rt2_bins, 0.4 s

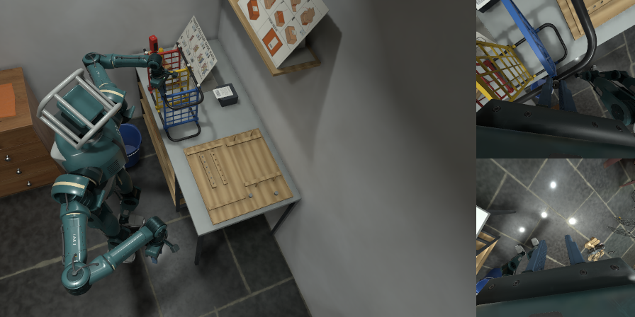R 367 -346 366, 3 -26 -96, -16 -95 26, 36. L 194 498 356, 16 -3 -99, -22 -98 0, 14. Base. Camera 537 -702 1854, 6 51 -86, 98 13 14

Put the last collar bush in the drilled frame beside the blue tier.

0 128 128 128 128 128 128 171 128 128 134 128 128 128 255 128 128 128
